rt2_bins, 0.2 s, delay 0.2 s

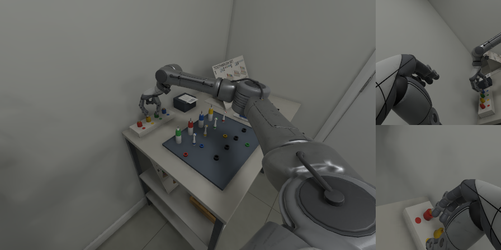R 786 -237 131, 3 5 -100, 62 78 5, 38, tips 14 23 134, 26 77 135, 7 77 135, -11 44 68. L 561 225 370, 42 -51 -75, -44 61 -66, 104, tips 9 10 133, 25 -112 135, 6 -113 135, -11 -113 131. Base. Head -32 37. Camera 130 -46 550, 67 -42 -61, -53 -85 0

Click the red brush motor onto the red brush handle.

0 105 100 135 128 128 126 156 128 128 128 128 128 128 128 128 128 128 128 128 128 128 128 128 128 128 0 128 128 128 128 128 128 128 128 128 128 128 128 128 128 128 128 128
